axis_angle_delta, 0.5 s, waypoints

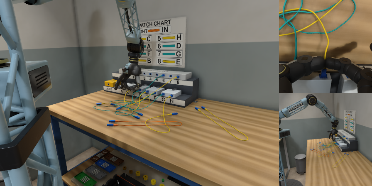R 692 -425 59, 2 17 -99, 73 68 13, 0, tips 0 -12 158, 30 95 176, 0 8 161, -30 95 176. Base. Camera -366 -271 347, 94 -19 -28, -21 -98 -4

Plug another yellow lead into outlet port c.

position: 0.6 -0.5 0.1; rotation: -0.48 -0.48 0.74 0.4; thumb: 0.0 1.6 -1.1; index: 0.0 0.0 0.0; middle: 0.0 -2.7 -2.0; ring: 0.0 0.0 0.0
base: 0.0 0.0 0.0
